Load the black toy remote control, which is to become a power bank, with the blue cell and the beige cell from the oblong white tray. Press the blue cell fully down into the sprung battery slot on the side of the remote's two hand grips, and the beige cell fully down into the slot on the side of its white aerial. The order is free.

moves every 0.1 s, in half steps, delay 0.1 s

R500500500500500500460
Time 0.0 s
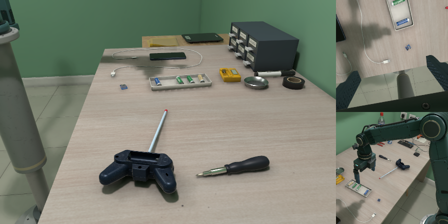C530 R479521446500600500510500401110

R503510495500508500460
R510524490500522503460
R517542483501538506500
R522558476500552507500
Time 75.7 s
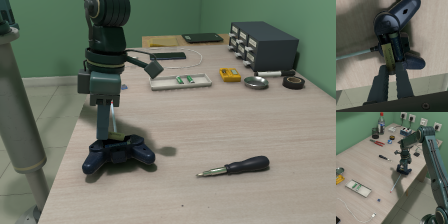C530 R471572347484598488523492403013

R502508501
R502504501
R502502501
hold
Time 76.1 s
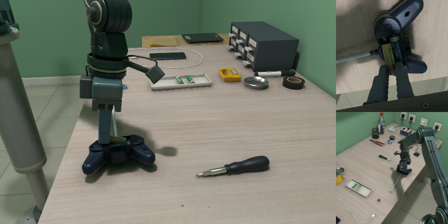C530 R471574347485598488523492403013

hold
R500500500500500500510
R500500500500500500507
hold
hold
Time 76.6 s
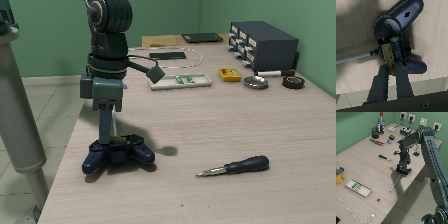C530 R472574348485598488523492403018

hold
R500496500
R500492500
R500486500
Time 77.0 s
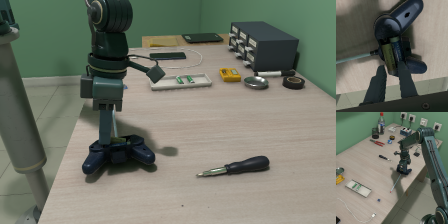C530 R472573348485598488523492403020

R500484500500504500540
R503478500495526497540
R507472500490550490540
R512476504485566490540
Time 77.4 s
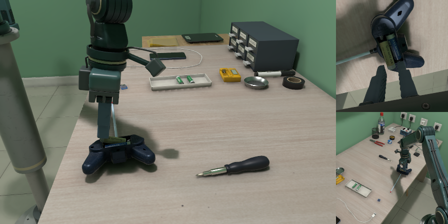C530 R472569347485598488510489401020

R515484503483572490540
R516488502480574493540
R516490502479574495540
R517494504480574498500
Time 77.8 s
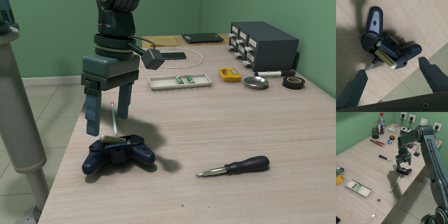C530 R475566348483597483458477412097

R515496503480574500500
R515500503479574505500
R514500505480574508500
R513500507484560506500
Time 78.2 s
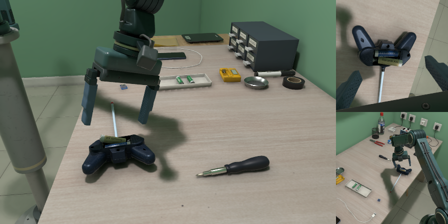C530 R478565349471594480419465452106

R508500506489544505500
R505502503495524504500
hold
hold
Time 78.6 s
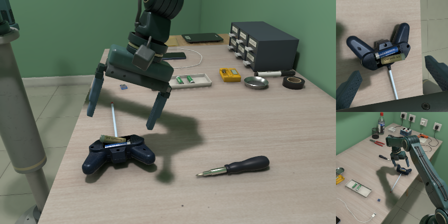C530 R480565350463591483411460479106

hold
R500508500
R502520501
R502530501
R503536502
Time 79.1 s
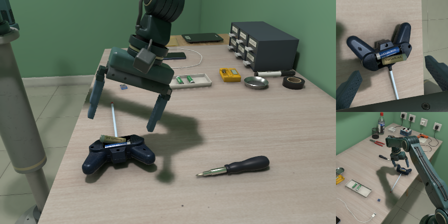C530 R480568350463591483411460478106

R503534502
R503528502501500498500
R503520500
R501516498
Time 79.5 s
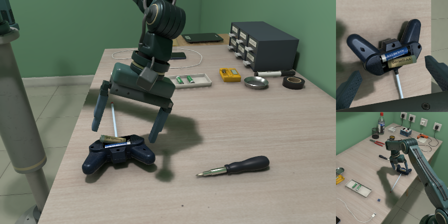C530 R481574350463592483411460478106

R500510500
R500506500
hold
hold
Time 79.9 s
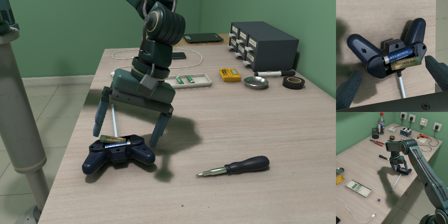C530 R481576350464592483411461478106

R500500500498500499481
hold
R500500500500500500500
hold
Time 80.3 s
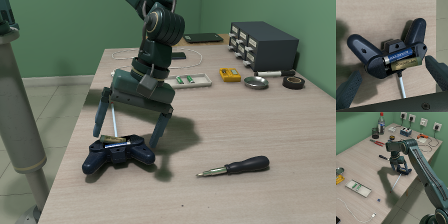C530 R481576350464592483410461479106

hold
hold
hold
hold
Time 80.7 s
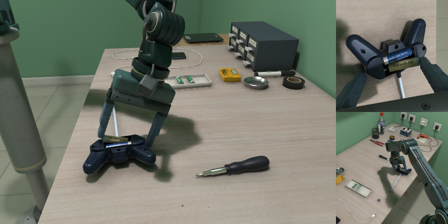C530 R481577350464592483410461479088

hold
hold
R500502500501500498493
hold
